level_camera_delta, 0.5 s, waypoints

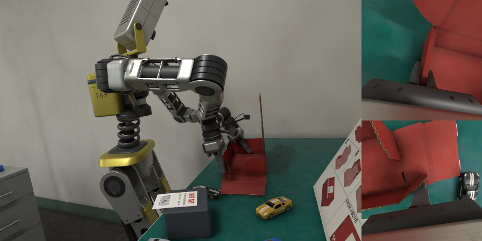R 113 336 818, 18 98 -6, -33 0 -94, 0. L 281 355 1061, 49 85 -17, -32 0 -95, 10. Base. Camera 379, -2 16 99, 99 13 0

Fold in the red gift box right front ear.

R552500561504500512500 L496513500499500498499 B499500500
